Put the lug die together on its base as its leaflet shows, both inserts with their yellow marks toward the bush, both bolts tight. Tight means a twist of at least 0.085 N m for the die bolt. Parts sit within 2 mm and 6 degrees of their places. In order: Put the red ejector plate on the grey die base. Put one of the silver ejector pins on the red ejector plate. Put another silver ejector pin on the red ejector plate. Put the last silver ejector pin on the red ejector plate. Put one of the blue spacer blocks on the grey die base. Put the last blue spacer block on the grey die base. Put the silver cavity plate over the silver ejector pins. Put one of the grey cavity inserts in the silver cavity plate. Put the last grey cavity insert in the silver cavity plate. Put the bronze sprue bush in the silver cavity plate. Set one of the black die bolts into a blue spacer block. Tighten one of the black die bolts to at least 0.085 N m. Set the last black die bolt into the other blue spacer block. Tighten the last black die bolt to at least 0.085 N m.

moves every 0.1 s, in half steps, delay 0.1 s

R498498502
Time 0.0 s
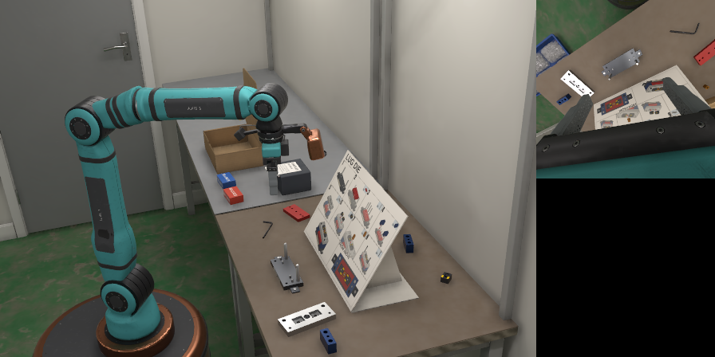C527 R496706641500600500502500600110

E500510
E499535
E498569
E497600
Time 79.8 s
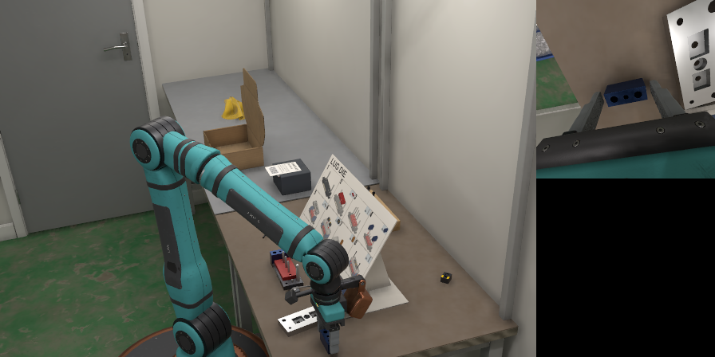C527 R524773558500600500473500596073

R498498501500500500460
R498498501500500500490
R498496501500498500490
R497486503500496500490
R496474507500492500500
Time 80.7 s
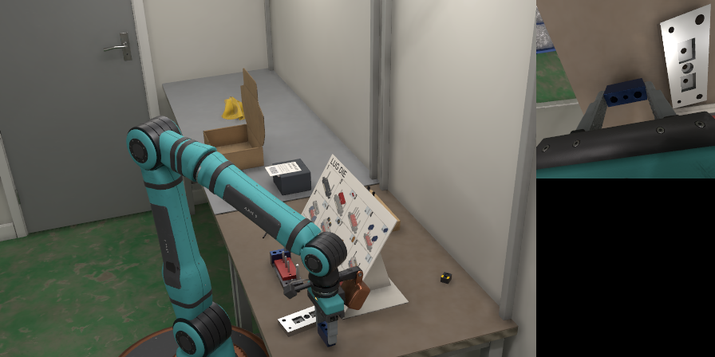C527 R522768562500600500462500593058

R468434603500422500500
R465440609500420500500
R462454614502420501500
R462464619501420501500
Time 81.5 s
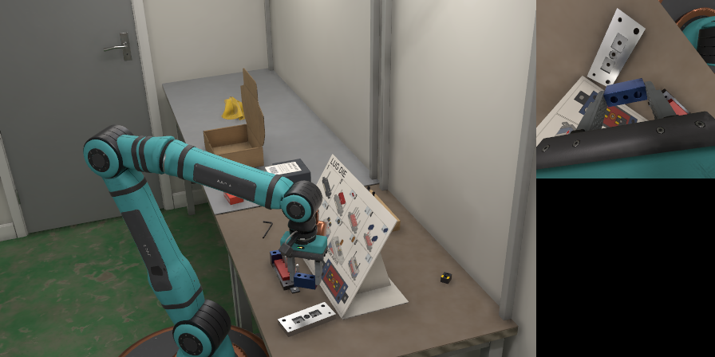C527 R512754597500600499404500529058

R461496611502426502500
R466498594502436502500
R477504567502454500500
R484508542502472500500
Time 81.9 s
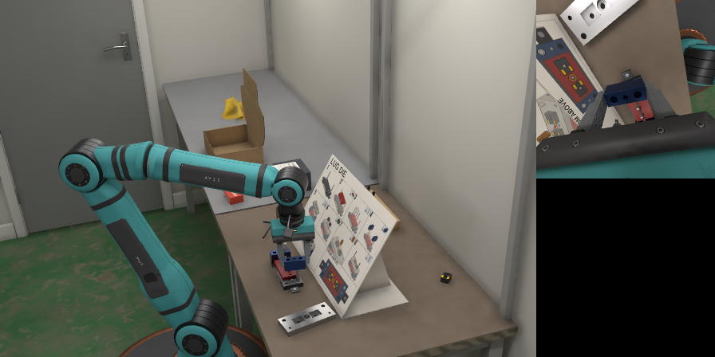C527 R506753616500600499401500487058

R492508521502486500500
hold
hold
R500498500
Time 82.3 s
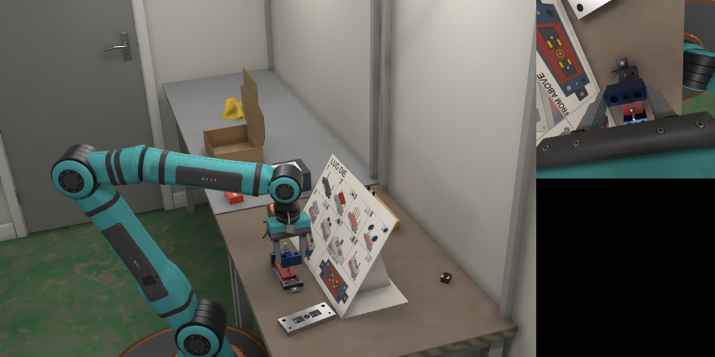C527 R504754621500600500403500474058

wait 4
R500498500
hold
hold
R501500498
R501502498
R501506498
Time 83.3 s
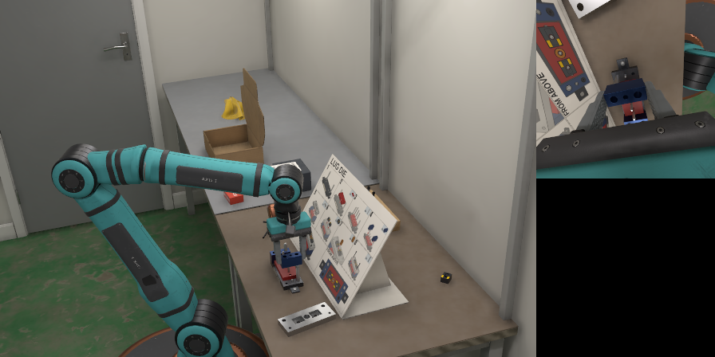C527 R504755621500600500403500474058

R500508500
R500510500
R500512500
R500512500
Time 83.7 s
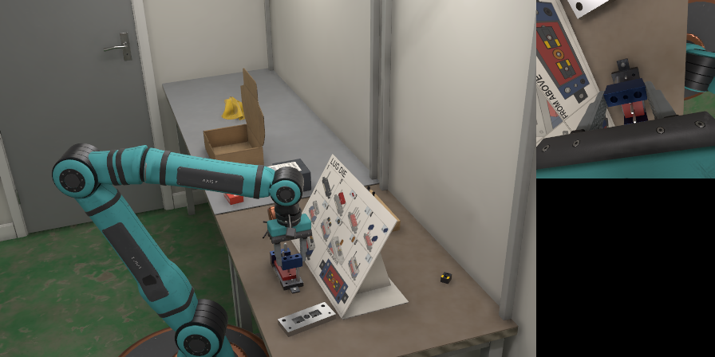C527 R504757621500600500403500474058

R500512500
R498512499
R498512499
R498512499
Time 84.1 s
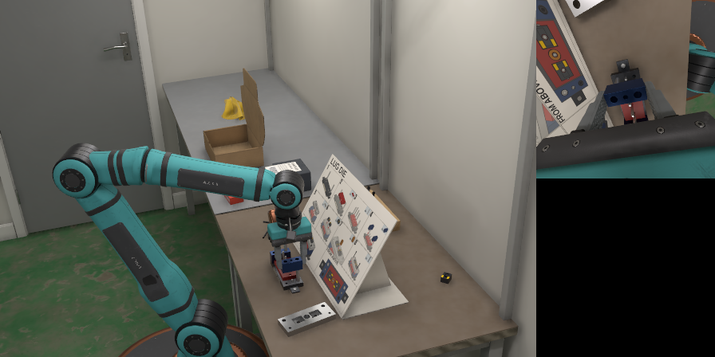C527 R504759621500600500403500474058

R500512500
R500512500
R500512500
R498512499
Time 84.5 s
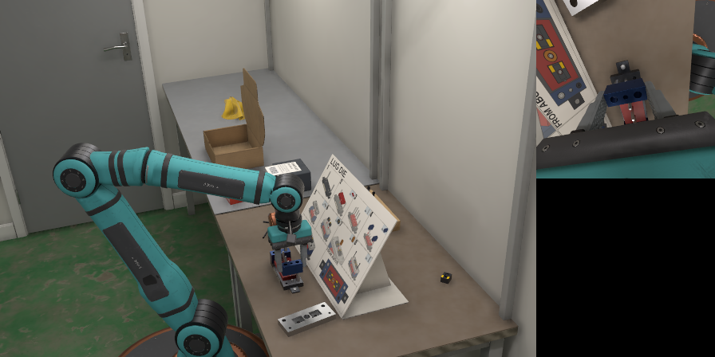C527 R504761621500600500403500474058

R498512499
R500512500
R500510500
R500510500
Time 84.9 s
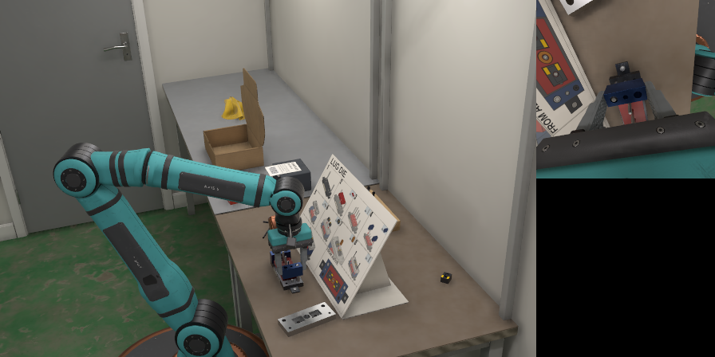C527 R504764621500600500403500474058

R498512499
R498512499
R498512499
R500512500
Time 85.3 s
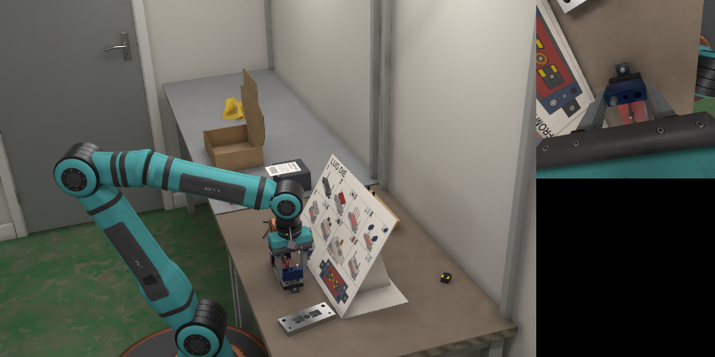C527 R504766621500600500403500474058

R500512500
R500512500
R500512500
R500508500
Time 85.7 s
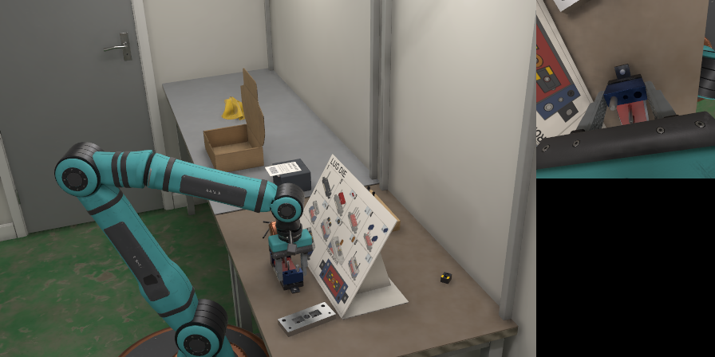C527 R504769621500600500403500474058

R498504499
hold
hold
R498502499500500500514
hold
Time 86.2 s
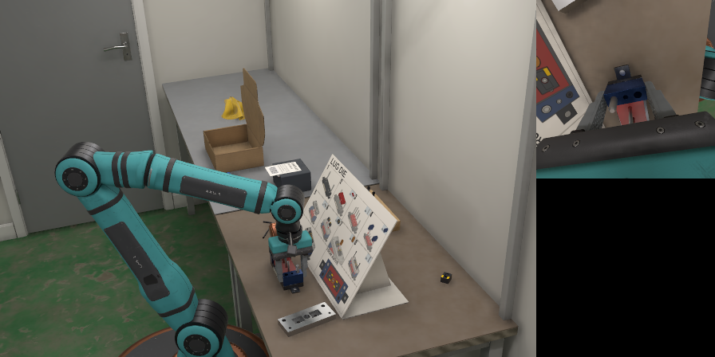C527 R504770621500600500403500474058

hold
hold
R500490500
R500476500
R502464494500506500500
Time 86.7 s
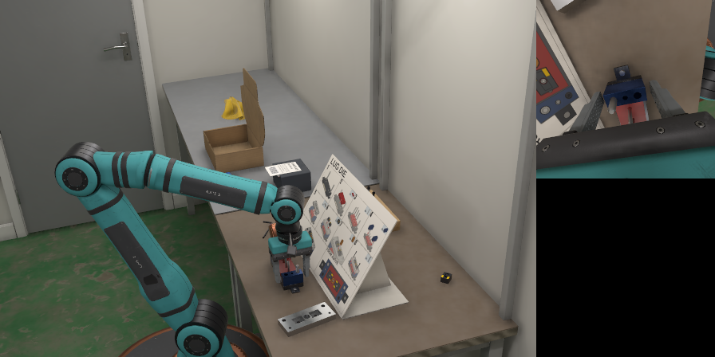C527 R504770621500600500403500474072

R502464484500516500500
R505466464500534500500
R510472443500554500500
R514474423500570500500
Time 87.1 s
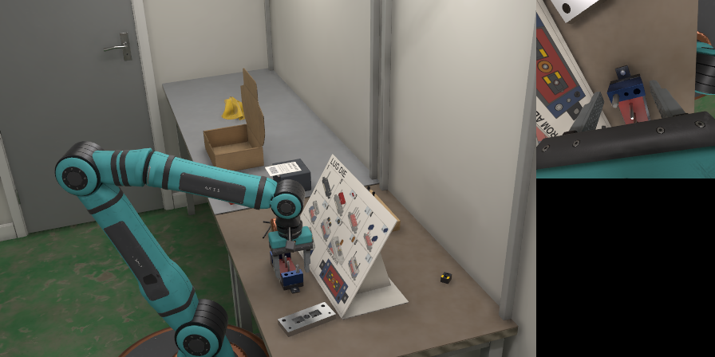C527 R504764619500600500402500482072

R517474413500578500500
R518476408498582500500
R519478407498582500500
R519488405498584500500
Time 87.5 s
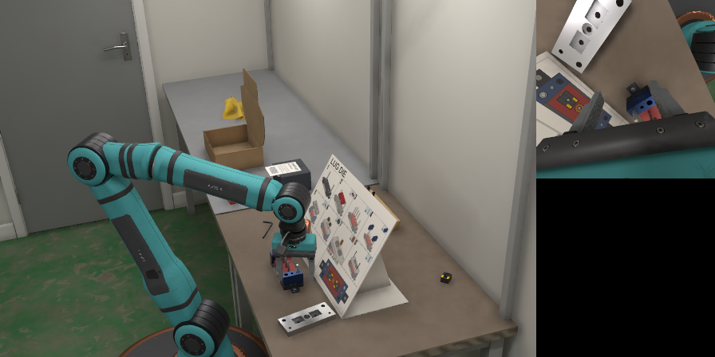C527 R507760605500600501403500523072

R519500406498584501500
R515520411498582501500
R514540421498582501500
R510550441497572500500
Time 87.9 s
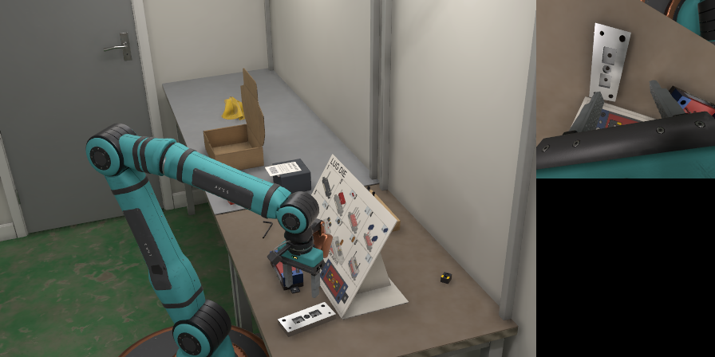C527 R510760590500600501425499566072

R505550462497558500500
R501538481497540500500
hold
hold
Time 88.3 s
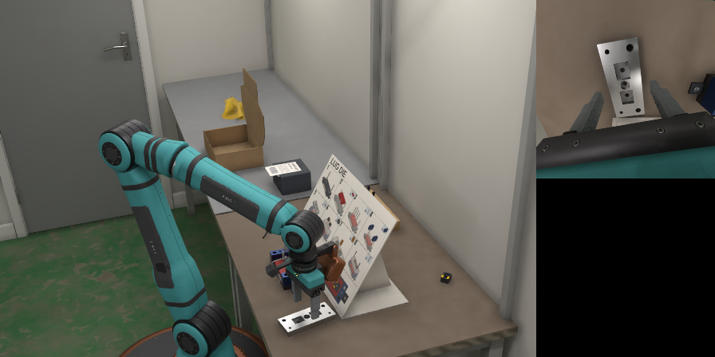C527 R512768582500600500453500588072

hold
hold
R499514502
R499530502
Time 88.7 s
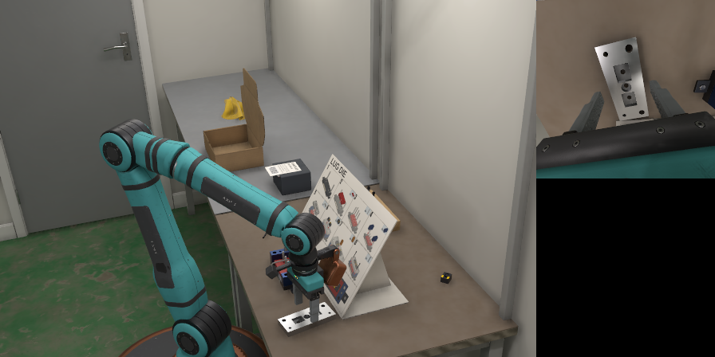C527 R512769582500600500456500590072

R499540502
R500538500
R500526500
hold
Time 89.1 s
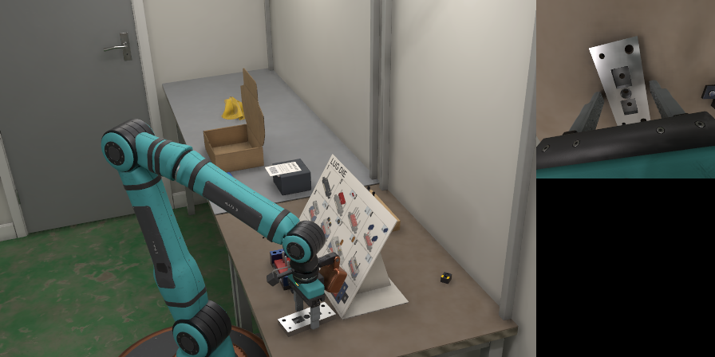C527 R512775582499600500456500590072

hold
hold
R497498501
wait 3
R497498501
hold
hold
R498498499501500498460
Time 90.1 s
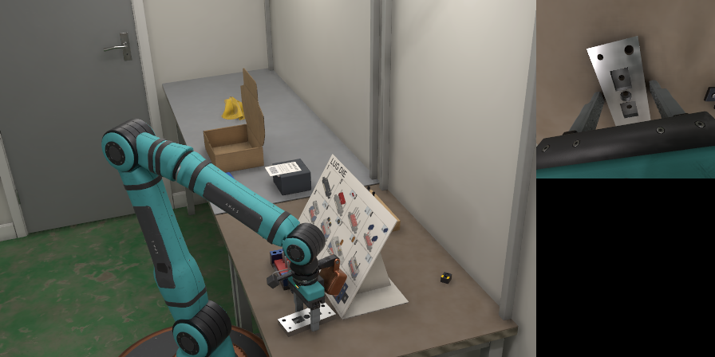C527 R512776582500600500456500590072

R498498499501500498460
R497498501500500500460
R497498501500500500490
R497492501500502500490
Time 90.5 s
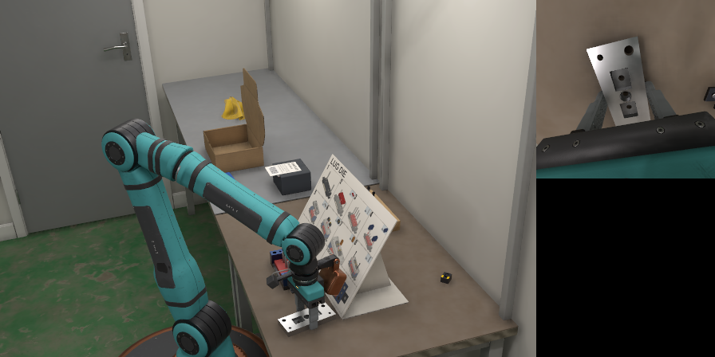C527 R512776582500600500456500590058

R496482505500506500490
R496466518500520500500
R494450537500542500500
R490440557500562500500
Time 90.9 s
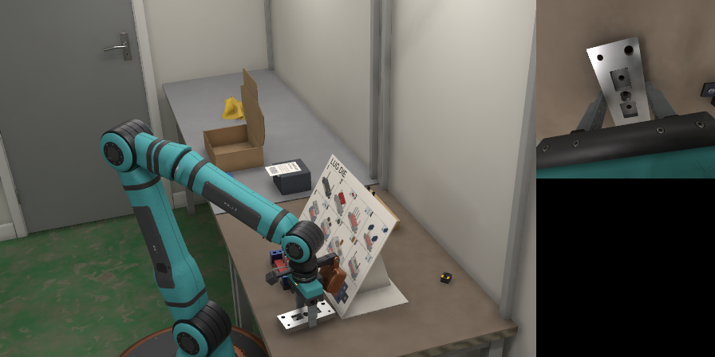C527 R512774584500600500462500593058

R489430571500576500500
R488428577501582498500
R486430581500584498500
R482438584500584498500
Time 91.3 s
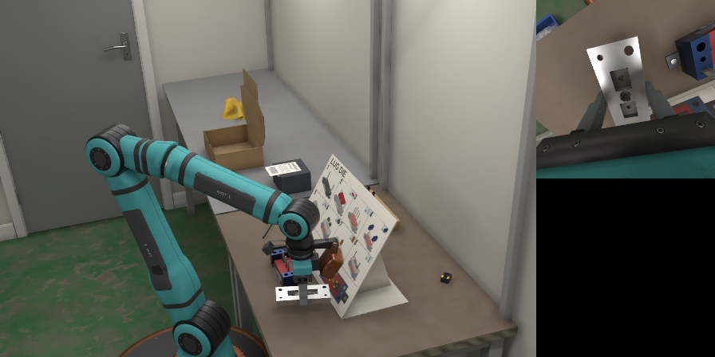C527 R510764595500600500504500600058

R479446589500584500500
R476456592500584500500
R475468594500586500500
R473480597502586499500
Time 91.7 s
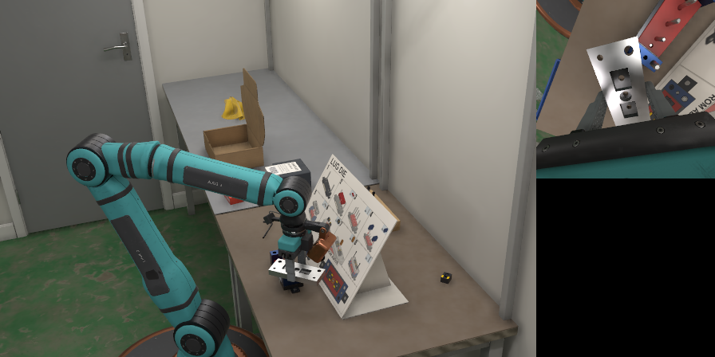C527 R507756610500600499551501586058

R472488598502586499500
R473494596502582499500
R473498594500580500500
R478504577502568501500
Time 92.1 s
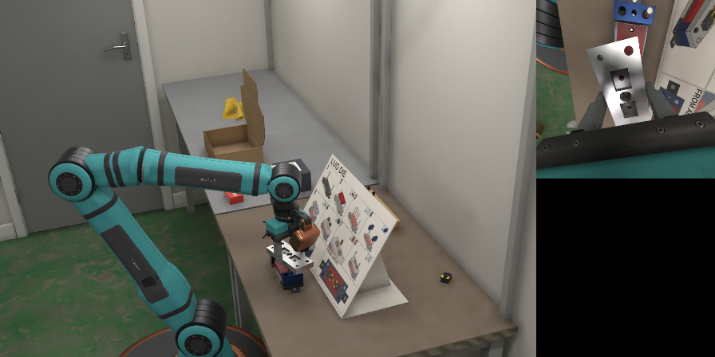C527 R503755626500600499586500552058

R484508555502548501500
R492508531502528501500
hold
hold
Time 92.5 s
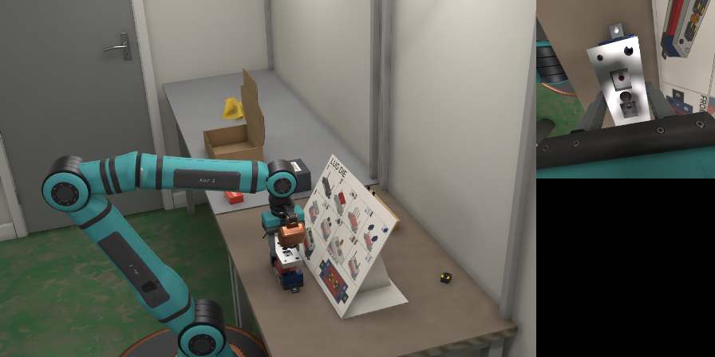C527 R500757635500600500596500527058

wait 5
R500494500
hold
hold
R500496500
R499498502
R499502502
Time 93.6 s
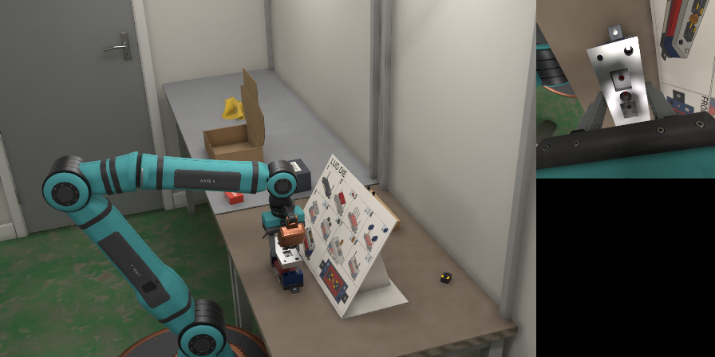C527 R500758635500600500597500526058

R500504500
R500506500
R498508499
R498508499
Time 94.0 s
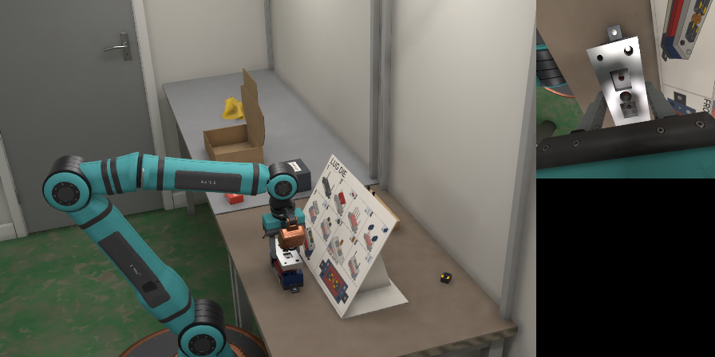C527 R500760635500600500597500526058

R498510499
R500510500
R500508500
R500506500
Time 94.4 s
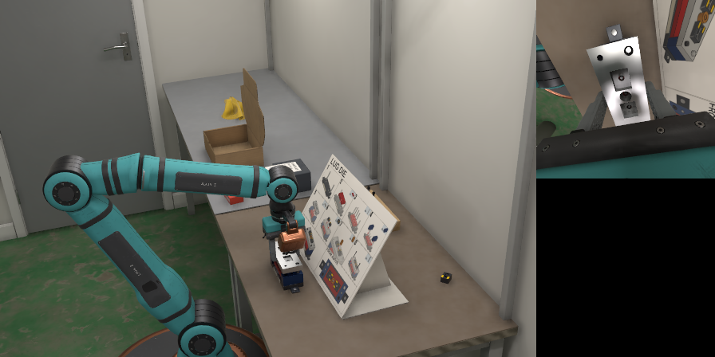C527 R500762635500600500597500526058

R500508500
R498508499
R498508499
R498506499
